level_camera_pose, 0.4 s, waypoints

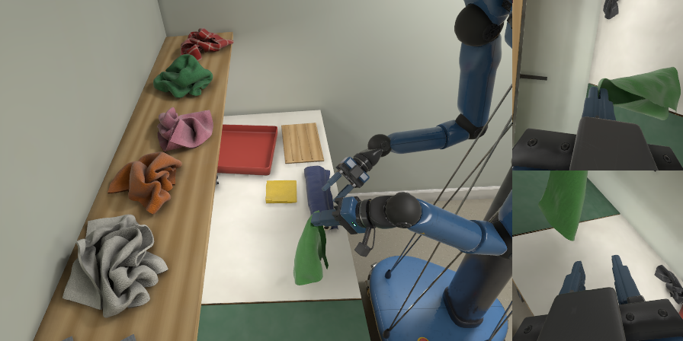R 171 884 828, -75 40 -52, -65 -59 48, 41. L 99 763 625, -79 51 35, 54 84 -1, 2. Base. Camera 1855, -5 68 73, 100 8 0
R543721457425540448435441548041 L525691406421551535554584499002 B500500500

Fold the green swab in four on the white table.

L525691406421551535554584499005
